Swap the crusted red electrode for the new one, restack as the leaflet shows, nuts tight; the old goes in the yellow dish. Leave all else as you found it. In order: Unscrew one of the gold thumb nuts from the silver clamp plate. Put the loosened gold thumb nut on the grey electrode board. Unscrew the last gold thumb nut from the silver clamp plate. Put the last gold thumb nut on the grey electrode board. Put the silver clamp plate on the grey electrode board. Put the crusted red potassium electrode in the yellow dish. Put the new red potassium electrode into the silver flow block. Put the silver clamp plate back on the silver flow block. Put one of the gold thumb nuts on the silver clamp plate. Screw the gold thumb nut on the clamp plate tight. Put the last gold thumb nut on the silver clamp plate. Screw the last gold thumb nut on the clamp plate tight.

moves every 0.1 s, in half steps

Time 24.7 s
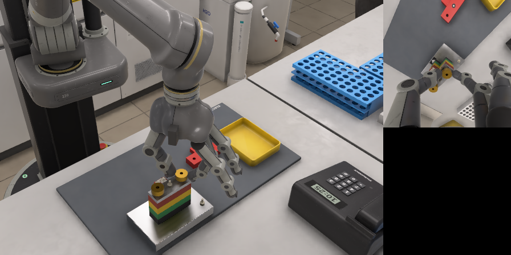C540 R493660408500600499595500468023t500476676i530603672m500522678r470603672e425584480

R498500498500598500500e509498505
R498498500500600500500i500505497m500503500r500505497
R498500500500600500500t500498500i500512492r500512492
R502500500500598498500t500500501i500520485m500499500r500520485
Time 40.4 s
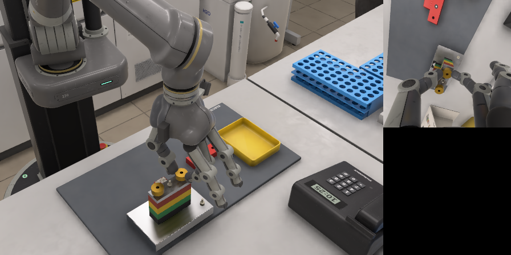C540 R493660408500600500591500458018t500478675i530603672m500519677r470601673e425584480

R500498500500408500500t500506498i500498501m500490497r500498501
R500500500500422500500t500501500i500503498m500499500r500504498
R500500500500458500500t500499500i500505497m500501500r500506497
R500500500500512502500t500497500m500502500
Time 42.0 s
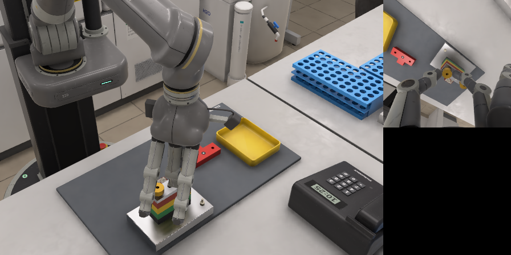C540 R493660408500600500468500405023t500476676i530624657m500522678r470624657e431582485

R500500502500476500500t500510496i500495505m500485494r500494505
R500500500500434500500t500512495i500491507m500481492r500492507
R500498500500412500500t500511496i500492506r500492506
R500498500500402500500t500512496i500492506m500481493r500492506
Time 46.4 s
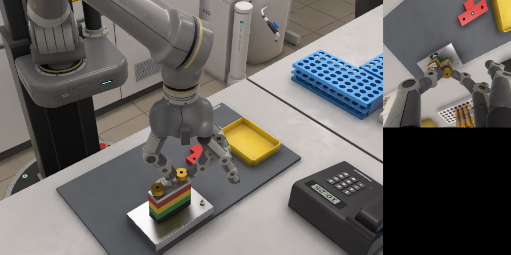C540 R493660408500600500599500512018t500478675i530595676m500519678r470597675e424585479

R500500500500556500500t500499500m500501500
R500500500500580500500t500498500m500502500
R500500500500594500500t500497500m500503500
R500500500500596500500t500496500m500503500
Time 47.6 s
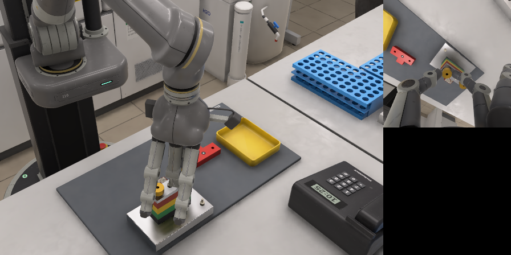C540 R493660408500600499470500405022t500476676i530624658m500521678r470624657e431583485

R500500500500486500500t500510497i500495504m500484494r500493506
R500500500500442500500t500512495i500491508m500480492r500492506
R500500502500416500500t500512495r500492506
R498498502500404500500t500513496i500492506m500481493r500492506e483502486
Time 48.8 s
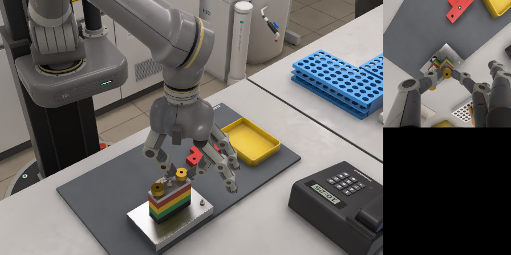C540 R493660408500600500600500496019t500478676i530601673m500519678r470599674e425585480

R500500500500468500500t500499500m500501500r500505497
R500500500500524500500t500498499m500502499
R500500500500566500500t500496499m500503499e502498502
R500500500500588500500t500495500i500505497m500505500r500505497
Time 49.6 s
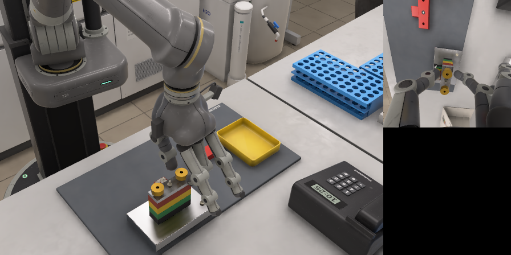C540 R493660408500600500564500423032t500471675i530620661m500526678r470617663e427583482

R500500500500598498500t500503500i500505496m500497500r500508494
R500500500500598500500t500504500m500496500
R500500500500596500500m500496500
R500500500500586500500t500504500m500496500e505498506
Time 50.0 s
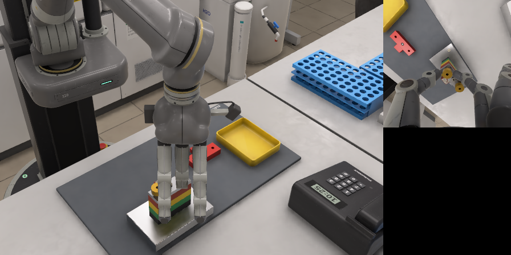C540 R493660408500600500494500400026t500474675i530623659m500523678r470625657e430583484

R498498500500570500500t500504500m500496500
R500500500500522500500t500500501m500499500
R502500500500470500500t500504498i500499500m500493497r500497503
R500500500500432500500t500509496i500496503m500485494r500493506
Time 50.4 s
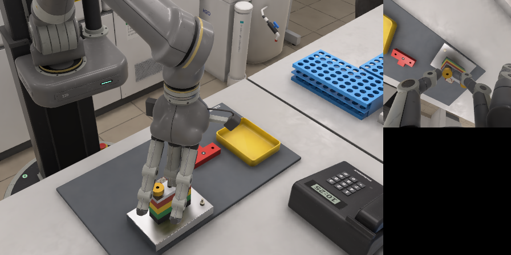C540 R493660408500600500471500404023t500476676i530623659m500522678r470625657e430583484

R500500500500410500500t500512495i500493506m500481492r500493506
R500498500500402500500t500511496i500493505m500482493r500492506
R500498500500402500500t500511496i500495504m500481493r500492506
R500500500500402500500i500495503r500492506
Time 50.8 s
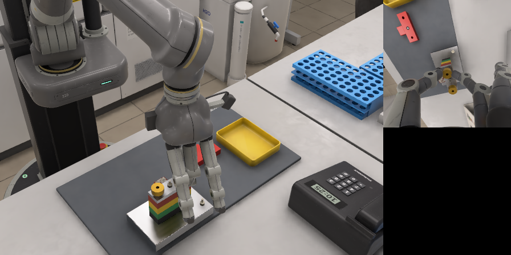C540 R493660408500600500546500411019t500478675i530612667m500520677r470615665e428583483

R500500500500402500500i500494504r500492505
R500500500500402500500m500482493r500492505
R500500500500402500500i500494503r500493504e485508485
R498500500500404500500i500496502r500492504
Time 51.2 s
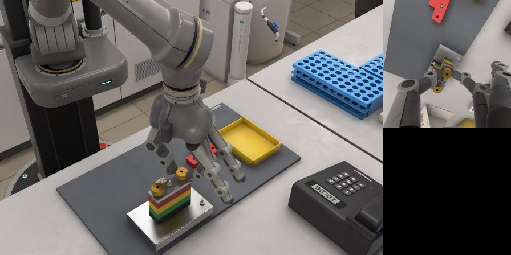C540 R493660408500600500594500467019t500478675i530606671m500520677r470605671e425584480

R498500500500418500500i500496502
R500498500500438502500i500495502r500494503
R500494500500466502500r500494503
R500494500i500495502
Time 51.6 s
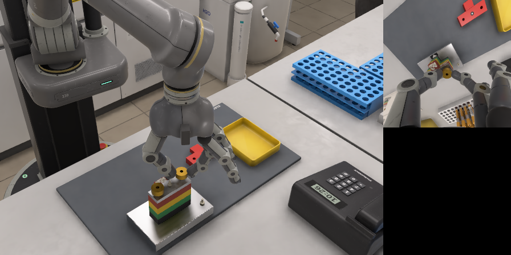C540 R493659408500600500599500514019t500478675i530599674m500520677r470598675e424585479

R500494500i500495502
R500498500
hold
hold
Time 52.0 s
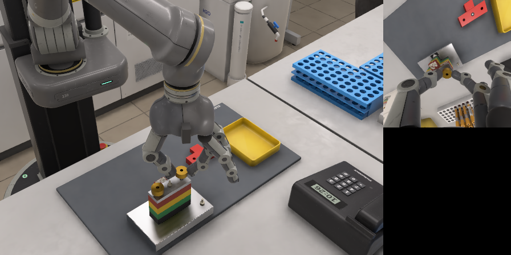C540 R493659408500600500599500514019t500478675i530595676m500520677r470595676e424585479

hold
R500482500500504500500
R498462502500510500500
R490440505500528498500
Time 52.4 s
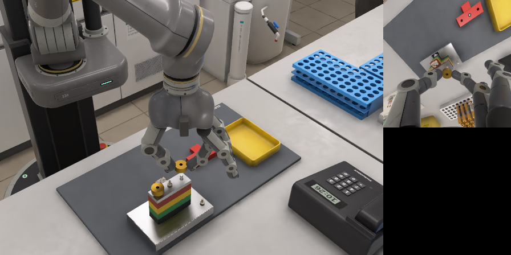C540 R493653408500600500600500507019t500478675i530594676m500520677r470595676e424584480

R479428510500546500500
R461432516500560500500
R446450521500568500500
R434470522500572500500
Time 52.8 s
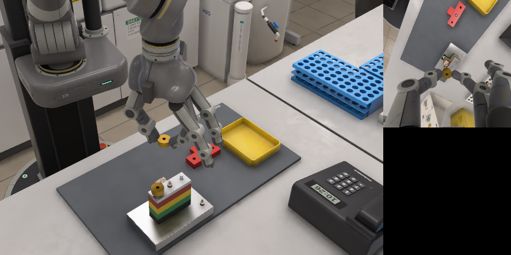C540 R483640412500600499592499461019t500478675i530594676m500520677r470595676e421578487

R434488524502574500500
R440512524502576500500
R446532521502576500500
R457546516500576500500
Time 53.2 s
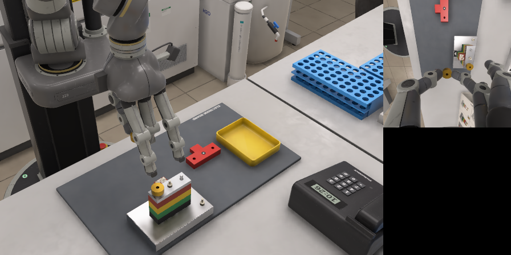C540 R470644417501600499555499417019t500478675i530594676m500520677r470595676e415571498

R467556511500576502500e488490517
R477562508502576502500
R480568506500576500500
R486572505500576500500
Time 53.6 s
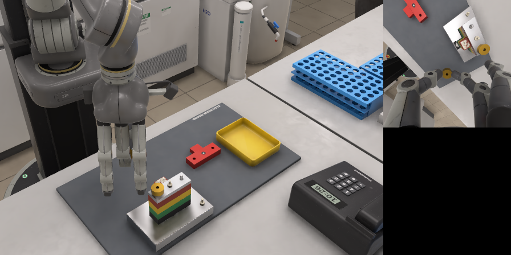C540 R465659418500600500500500400019t500478675i530594676m500520677r470595676e413569500

R490574505500574498500
R492582503500568498500
R494582503498562500500
R496574502498546500500
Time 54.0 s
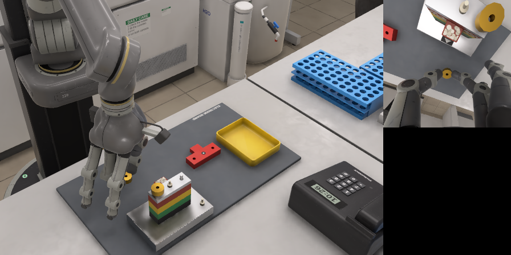C540 R464677419500600500452500412019t500478675i530594676m500520677r470595676e415571498

R498560502500528500500
R500540500500514500500
R500524500
Rt500509497m500485495r500499500
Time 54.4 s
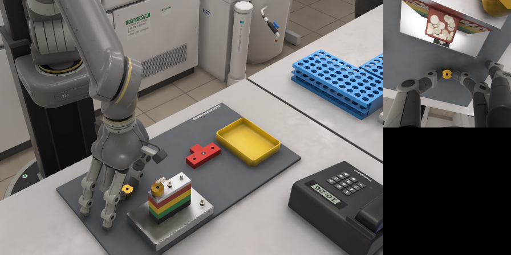C540 R464685419500600500444500417019t500478675i530594676m500520677r470595676e417573495

R500500500t500505499m500491498
Rt500504499m500493498
hold
Rt500503499m500494498
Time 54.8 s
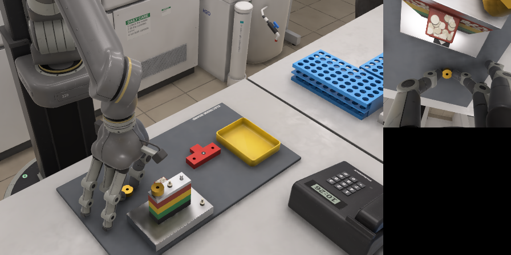C540 R464685419500600500444500417020t500477675i530594676m500520678r470594676e417572495

Rt500501500m500498500
R500498500t500499500m500501500
Rt500498500m500502500
Rt500497500m500503500
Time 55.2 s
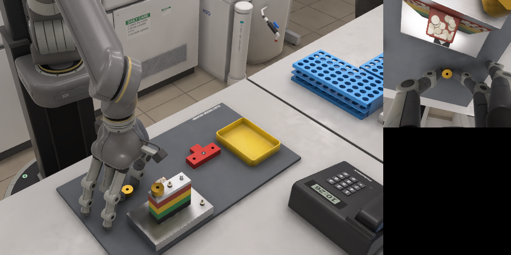C540 R464684419500600500444500417024t500475675i530594676m500522678r470594676e417572495

Rt500496500m500504500
Rt500493500i500514493m500507500r500514493
Ri500517491m500506500r500517491
Ri500517490r500517490
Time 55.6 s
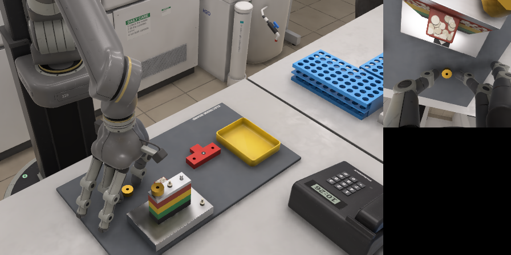C540 R464684419500600500444500417037t500469675i530608670m500529678r470607670e417572495

Ri500516489m500502500r500516489
R500496500i500513490r500513490
R500484500i500510492r500510492
R500470500i500506495m500498499r500506495
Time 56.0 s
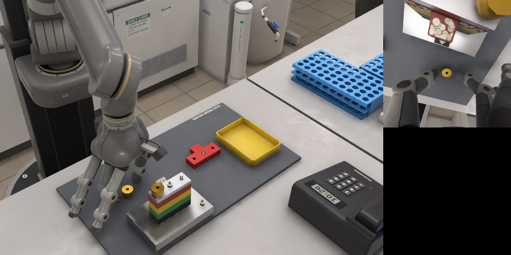C540 R464682419500600500444500417039t500468675i530622659m500530678r470622659e417572496

R504456496500498500500m500499500r500504497
R509446489500494500500
R524434474500486500500
R536428459500478500500
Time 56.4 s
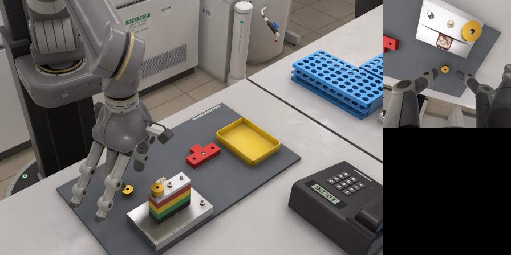C540 R467669415500600499451499413038t500468675i530625657m500529678r470625657e417572497

R547430447500474500500
R551434443500474500500
R549442445500476500500
R544456452500482500500e527542445
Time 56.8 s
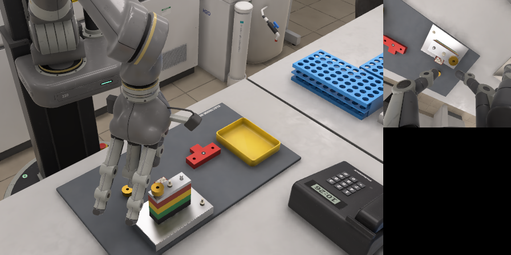C540 R478655403500600499467499405038t500468675i530625657m500529678r470625657e423578487

R533476463500488500500
R522494476500494500500
R511502489
hold
